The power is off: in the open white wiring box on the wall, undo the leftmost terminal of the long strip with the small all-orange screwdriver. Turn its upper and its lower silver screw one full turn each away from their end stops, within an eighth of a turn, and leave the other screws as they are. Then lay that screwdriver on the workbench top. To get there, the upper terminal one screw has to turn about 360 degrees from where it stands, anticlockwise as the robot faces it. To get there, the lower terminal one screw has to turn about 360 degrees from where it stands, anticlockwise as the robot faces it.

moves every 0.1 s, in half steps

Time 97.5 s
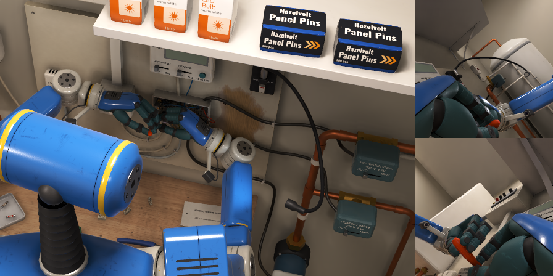C545 R487801559407521528479402504000t517535624i517552625m506545563e536822468 L484800551566574484426567504005t516462624i521443627m508442626e389790497

R507502509502502512500 L501500509504500512500
R507502509504500512500 L503500510502500512500
hold
R507500509500502504500 L501502509500498504500
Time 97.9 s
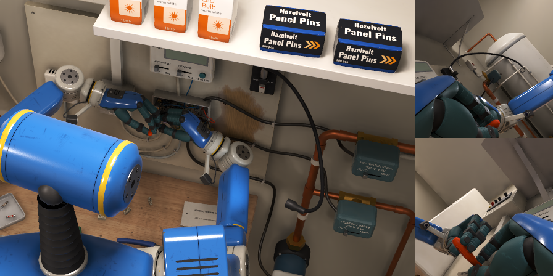C545 R487801559405514528486401502000t517535624i517552625m506545563e534822468 L484800551560578484421562506005t516462624i521443627m508442626e389788499

Lt497475489m497517490
hold
hold
Lt498475489m503518489
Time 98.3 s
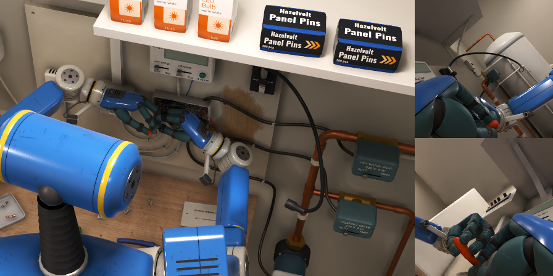C545 R487801559405514529486401503000t517535624i517552625m506545563e533822468 L484800550559579485421561506005t514462624i520443627m501442626e388787499

hold
R505500509
Lt496475489m497516491
R508500507501500503500 L501502509499498502500
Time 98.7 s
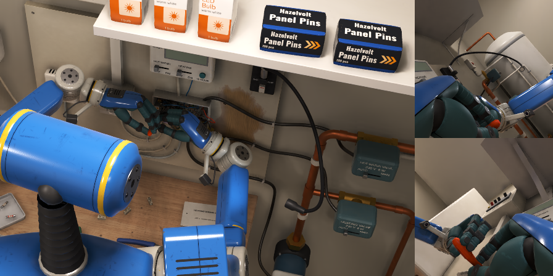C545 R487801559405514529486401503000t517535624i517552625m506545563e533822468 L484800551559579485421561506005t516463624i521444627m508442625e388787499

R508500507501500507500 L503502508501498507500e498484506
R508502507502500512500 L503502510503498510500i500518493m499517490
R507502509501502513500 L502500512502498512500
R507502509500502511500t498528487 L500502511503498510500
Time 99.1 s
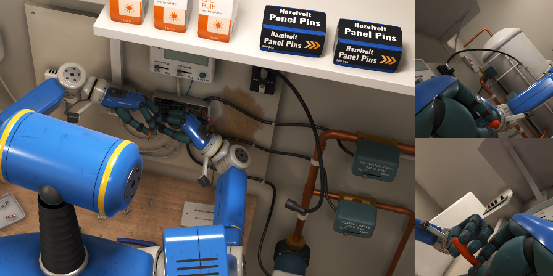C545 R487801559405508529492400501000t517535624i517552625m506545563e531822469 L484800550555582486418556506005t515463624i525444627m504442625e388784500

Li496515494m501517490
hold
hold
hold
hold
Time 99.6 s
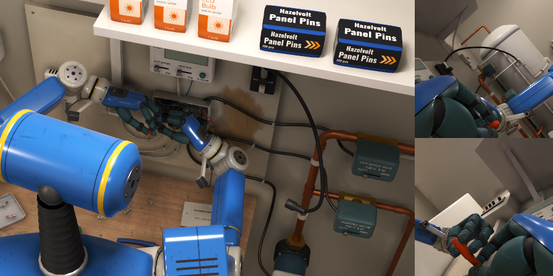C545 R487801559404505529495400501000t517535624i517552625m506545563e530823469 L484800550553584486416554507005t515463624i525445627m504443625e388783500

R508500507501502507500 L502502512501498507500
R510502508504502512500 L503500510502498512500
R510502508505500515500 L504500510502500516500
R507502509503500514500 L502502512503500514500
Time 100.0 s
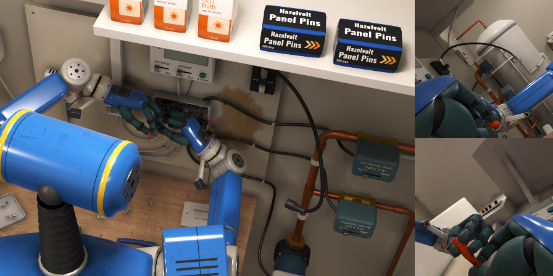C545 R487801559404498529502400499000t516536624i517553625m506545563e528823469 L484800550547587487413548507005t515463624i525445627m504443625e388781501

R508502507 L502502512503498510500
R508500507500502504500
L500502511501498503500
R507500509
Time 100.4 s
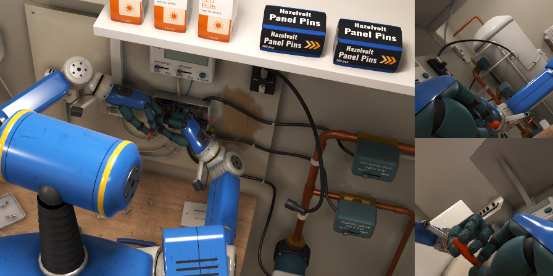C545 R487801559404495529505400499000t516536624i517553625m506545563e527823469 L484800550544589488411545508005t514463624i525445627m504443625e388779502

hold
hold
R509500506500500506500t498525489i504477489 L503502510500498504500t496476490
R507502503502500512500t497523490i503480490 L503502510503498510500t495478491i497514494m502515491
R508502501503500514500t497521491i503481491 L503500508503498514500t495480492i497513495m502514492
